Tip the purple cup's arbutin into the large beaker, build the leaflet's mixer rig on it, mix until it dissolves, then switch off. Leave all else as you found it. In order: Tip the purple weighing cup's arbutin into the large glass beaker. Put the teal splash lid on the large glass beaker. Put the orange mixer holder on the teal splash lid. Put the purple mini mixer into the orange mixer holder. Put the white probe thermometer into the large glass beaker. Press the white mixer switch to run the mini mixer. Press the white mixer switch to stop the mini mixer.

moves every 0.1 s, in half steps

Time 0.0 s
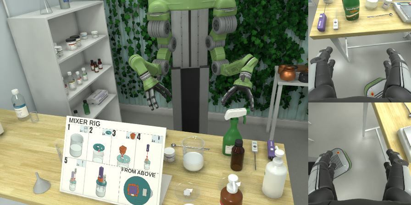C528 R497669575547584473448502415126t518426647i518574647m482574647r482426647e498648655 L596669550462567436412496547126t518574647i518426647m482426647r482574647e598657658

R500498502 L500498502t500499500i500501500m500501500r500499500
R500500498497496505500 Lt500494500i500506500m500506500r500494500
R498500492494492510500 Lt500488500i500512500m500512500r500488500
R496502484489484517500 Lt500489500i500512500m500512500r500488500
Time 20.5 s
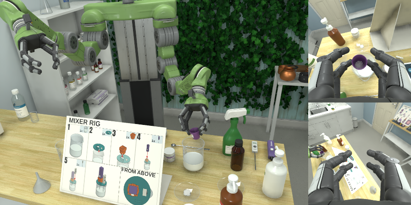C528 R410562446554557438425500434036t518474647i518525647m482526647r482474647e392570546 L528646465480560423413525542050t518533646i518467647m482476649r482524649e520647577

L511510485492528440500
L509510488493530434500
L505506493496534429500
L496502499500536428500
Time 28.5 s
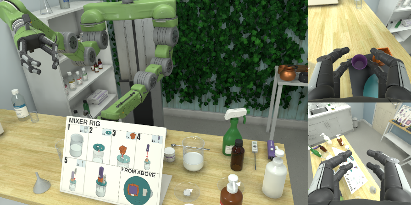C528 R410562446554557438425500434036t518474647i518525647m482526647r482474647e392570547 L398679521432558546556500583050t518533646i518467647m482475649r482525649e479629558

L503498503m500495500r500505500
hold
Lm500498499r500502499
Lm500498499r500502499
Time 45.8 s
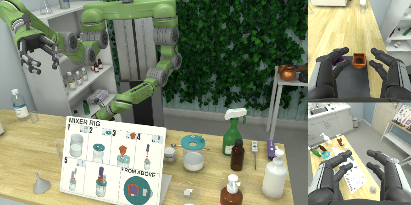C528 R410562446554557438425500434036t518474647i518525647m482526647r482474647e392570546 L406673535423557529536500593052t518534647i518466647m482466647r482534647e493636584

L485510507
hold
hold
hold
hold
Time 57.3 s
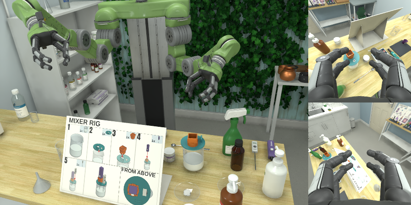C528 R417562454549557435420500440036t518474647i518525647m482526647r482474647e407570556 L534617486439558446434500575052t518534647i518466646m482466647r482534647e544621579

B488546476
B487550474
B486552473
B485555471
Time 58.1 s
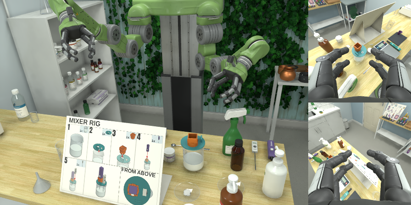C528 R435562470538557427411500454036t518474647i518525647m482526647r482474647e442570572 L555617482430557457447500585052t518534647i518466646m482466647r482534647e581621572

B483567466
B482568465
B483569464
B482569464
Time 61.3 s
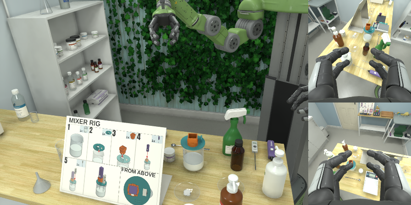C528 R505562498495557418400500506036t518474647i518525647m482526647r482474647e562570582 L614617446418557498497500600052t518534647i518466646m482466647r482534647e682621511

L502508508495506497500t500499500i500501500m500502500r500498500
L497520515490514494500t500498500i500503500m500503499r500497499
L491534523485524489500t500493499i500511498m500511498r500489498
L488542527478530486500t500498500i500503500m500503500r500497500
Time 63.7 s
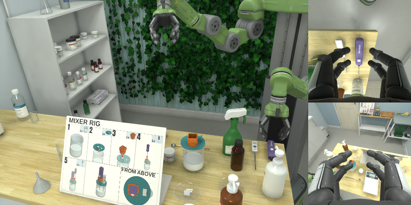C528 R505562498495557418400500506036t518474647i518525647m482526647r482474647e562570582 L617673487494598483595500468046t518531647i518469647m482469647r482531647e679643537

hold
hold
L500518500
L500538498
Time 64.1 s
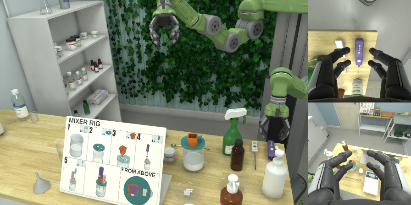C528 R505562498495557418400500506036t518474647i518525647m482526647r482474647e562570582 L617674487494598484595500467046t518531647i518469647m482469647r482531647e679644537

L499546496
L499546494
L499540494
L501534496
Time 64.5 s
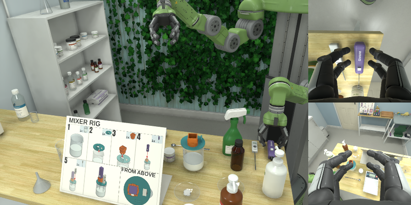C528 R505562497495557418400500506036t518474647i518525647m482526647r482474647e562570582 L616684486495599484595500467046t518531647i518469647m482469647r482531647e679649538

L502518498
L502506502
hold
hold
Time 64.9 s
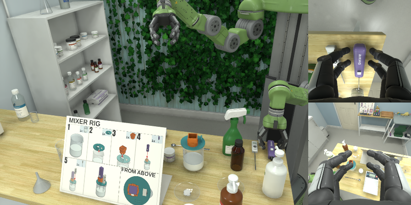C528 R505562498495557418400500506036t518474647i518525647m482526647r482474647e562570582 L616687485494598484595500468046t518531647i518469647m482469647r482531647e680650538

hold
hold
L502498500
hold
L502500500
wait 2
Lt500497500i500503500m500503500r500497500
Lt500491500i500508500m500509500r500491500
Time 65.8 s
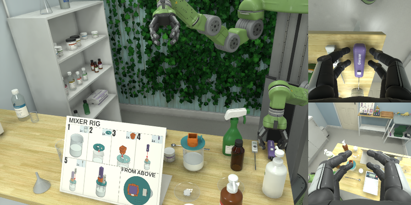C528 R505562498495557418400500506036t518474647i518525647m482526647r482474647e562570582 L616687485494598484595500468045t518530647i518469647m482470647r482530647e680650538

Lt500487500i500512500m500512500r500488500
Lt500498500i500505500m500504500r500496500
Lt500494498i500509498m500509498r500491498
Lt500491496i500513495m500514495r500487495
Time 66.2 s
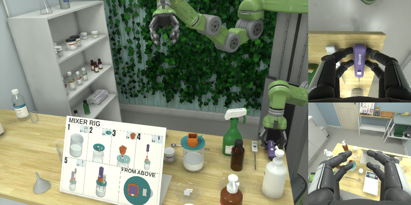C528 R505562498495557418400500506036t518474647i518525647m482526647r482474647e562570582 L616687485494598484595500468028t518522647i518478646m482478647r482522647e680650538

Lt500489497i500514496m500515495r500485495
Lt500490497i500513496
Lm500514495
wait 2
L502476500502498502500
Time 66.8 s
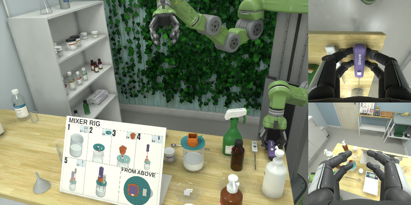C528 R505562497495557418400500506036t518474647i518525647m482526647r482474647e562570582 L616687485494599484595500468024t518520646i518479646m482480646r482520646e680650538

L501454496505494503500
L497452488510482508500i500514495m500515495r500485495
L493462479517470512500t500489496i500515494m500516494r500484494
L489462472524460517500t500488496i500517494m500518494r500482494
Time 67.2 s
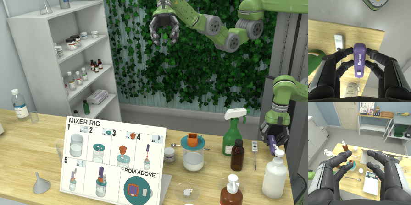C528 R505562498495557418400500506036t518474647i518525647m482526647r482474647e562570582 L615678482490599492598509484024t518520646i518480646m482480646r482520646e677644534

L487454468529454520500i500518494m500519493r500481493
L483442469533450525500
L479430470533448529500e489462460
L475416473534448531500t500487495e490474457
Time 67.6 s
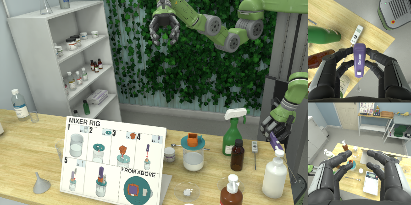C528 R505562497495557418400500506036t518474647i518525647m482526647r482474647e562570582 L610665476471595509594526524024t518520646i518480646m482480646r482520646e674635526

L472404476534450533500e492480457
L465392481533456536500e492480457
L460386485533460536500e491478459
L455384490530466534500e487474460
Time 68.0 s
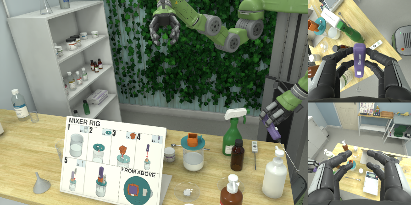C528 R505562497495557418400500506036t518474647i518525647m482526647r482474647e562570582 L601642472445581518572536559024t518519646i518480646m482480646r482520646e672630518

L451386493530472530500e483476461
L445388494527478529500e477474460
L437390496527482529500e472472459
L431396495527484527500e469472462
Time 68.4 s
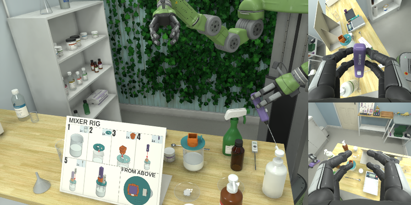C528 R505562497495557418400500506036t518474647i518525647m482526647r482474647e562570582 L588618471427564524555534577024t518519646i518480646m482480646r482520646e668624510

L425402495526486525500
L416412493526486525500
L406420491527486527500
L396434487526484525500
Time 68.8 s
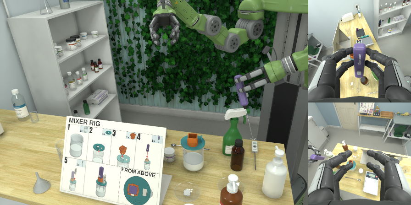C528 R505562497495557418400500506036t518474647i518525647m482526647r482474647e562570582 L568599469415545527542525587024t518519646i518480646m482480646r482520646e660617503

L389448482528482524500
L384466477528480524500
L382482476526480523500
L386500477523480519500
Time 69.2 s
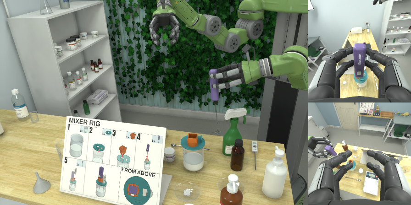C528 R505562497495557418400500506036t518474647i518525647m482526647r482474647e562570582 L543592464407527524528511595024t518519646i518480646m482480646r482520646e649613499

L399512478520480516500
L422516483515482513500
L448514489508488508500
L477510497503492505500
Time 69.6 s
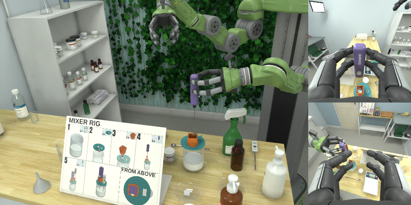C528 R505562497495557418400500506036t518474647i518525647m482526647r482474647e562570582 L528594460403518517518502598024t518519646i518480646m482480646r482520646e642612499

L494504501500496502500
hold
hold
L502502502
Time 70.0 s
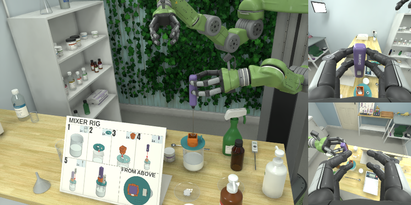C528 R505562497495557418400500506036t518474647i518525647m482526647r482474647e562570582 L528595460403517516517502599024t518519646i518480646m482480646r482520646e641613499

hold
hold
L503500503
hold
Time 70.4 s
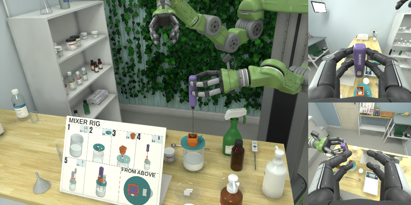C528 R505562497495557418400500506036t518474647i518525647m482526647r482474647e562570582 L527595461403517516517502599024t518519646i518480646m482480646r482520646e641613499

hold
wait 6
L505494503
hold
L504496501
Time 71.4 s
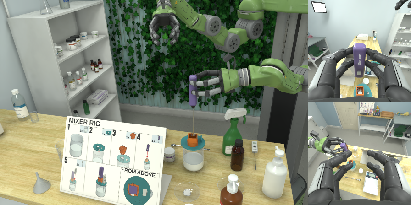C528 R505562497495557418400500506036t518474647i518525647m482526647r482474647e562570582 L528595461403517516517502599024t518519646i518480646m482480646r482520646e641613500

hold
hold
L501506504502500500500
L499516506504500499500
L501522506504500499500
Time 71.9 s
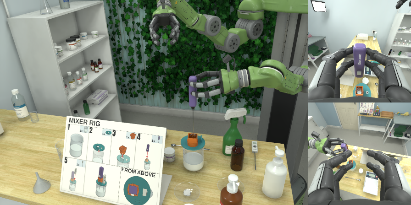C528 R505562497495557418400500506036t518474647i518525647m482526647r482474647e562570582 L527597461403518516517501599024t518519646i518480646m482480646r482520646e641614500

L503518503
L502510502
hold
hold
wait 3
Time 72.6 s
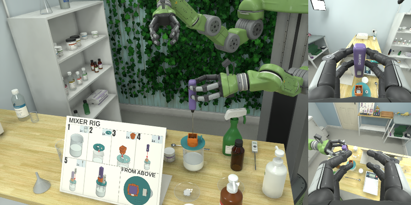C528 R505562497495557418400500506036t518474647i518525647m482526647r482474647e562570582 L527599461403518516517500599024t518519646i518480646m482480646r482520646e642615500

L502508502
L502516502
L503522503
L505518503
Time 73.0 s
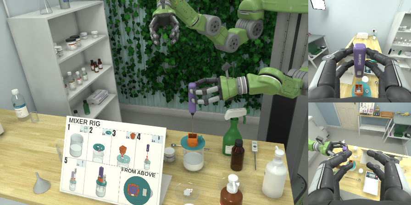C528 R505562497495557418400500506036t518474647i518525647m482526647r482474647e562570582 L527603461403518516517500599024t518519646i518480646m482480646r482520646e642617501

L504510501
hold
hold
hold
L502518502
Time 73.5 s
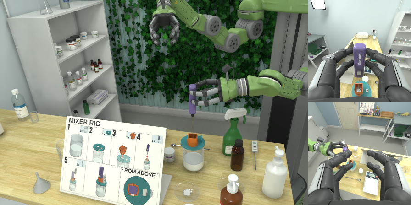C528 R505562497495557418400500506036t518474647i518525647m482526647r482474647e562570582 L527604461403517516517500599024t518519646i518480646m482480646r482520646e642618501

L503538503
L503558503500502500500
L502564502
L502572502
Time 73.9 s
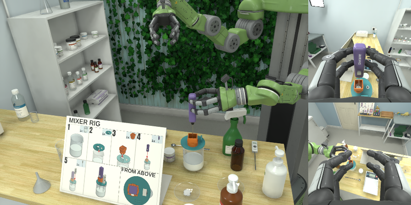C528 R505562497495557418400500506036t518474647i518525647m482526647r482474647e562570582 L527615461403518517518500598024t518519646i518480646m482480646r482520646e643623502

L502568502
L502554502
L503538503
L503518503
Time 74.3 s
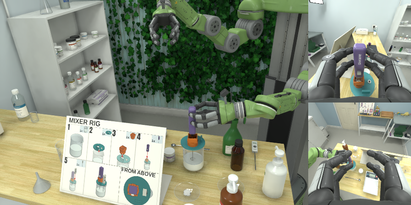C528 R505562497495557418400500506036t518474647i518525647m482526647r482474647e562570582 L527627461403517517518500598024t518519646i518480646m482480646r482520646e644628503

hold
L504498501
hold
hold
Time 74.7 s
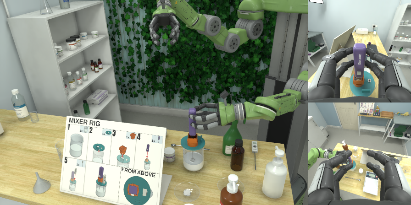C528 R505562497495557418400500506036t518474647i518525647m482526647r482474647e562570582 L527628461403518517518500598024t518519646i518480646m482480646r482520646e645628503

L502496502
hold
hold
hold
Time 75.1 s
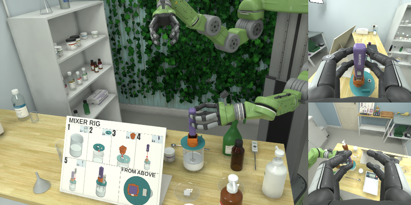C528 R505562497495557418400500506036t518474647i518525647m482526647r482474647e562570582 L527628461403518517518500598024t518519646i518480646m482480646r482520646e644628503

hold
hold
hold
hold
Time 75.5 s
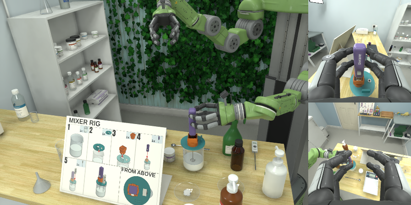C528 R505562497495557418400500506036t518474647i518525647m482526647r482474647e562570582 L527628461403518517518500598024t518519646i518480646m482480646r482520646e644628503

L502504502
L502508500
L504512501
L504510501
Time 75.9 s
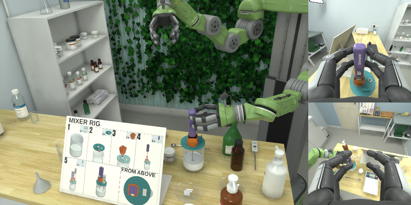C528 R505562497495557418400500506036t518474647i518525647m482526647r482474647e562570582 L527630461403518517518500598024t518519646i518480646m482480646r482520646e645629503

L502514502
L502514502
L502520502
L504520501
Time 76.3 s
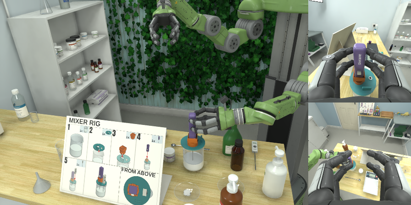C528 R505562497495557418400500506036t518474647i518525647m482526647r482474647e562570582 L527634461403518517518500598024t518519646i518480646m482480646r482520646e645630503

L504510501498498500500
hold
hold
L502502502
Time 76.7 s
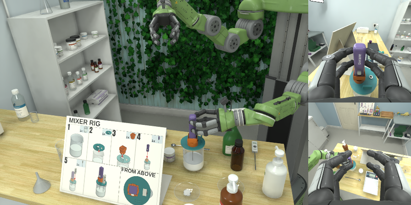C528 R505562498495557418400500506036t518474647i518525647m482526647r482474647e562570582 L527635461403517516517501599024t518519646i518480646m482480646r482520646e645631503

hold
Lt500490497i500514495m500514495r500486495
Lt500497499i500505499m500505499r500495499
Lt500501500i500499500m500499500r500501500
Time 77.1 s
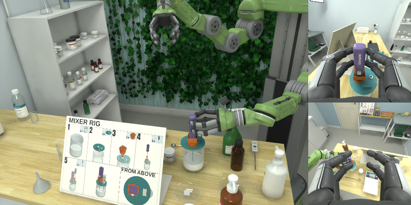C528 R505562498495557418400500506036t518474647i518525647m482526647r482474647e562570582 L527635461403517516517501599025t518520646i518479646m482480646r482520646e645631503

Lt500501500i500499500m500499500r500501500
Lt500502500i500498500m500498500r500502500
Lt500502500i500498500m500498500r500502500
Lt500506500i500495500m500495500r500506500
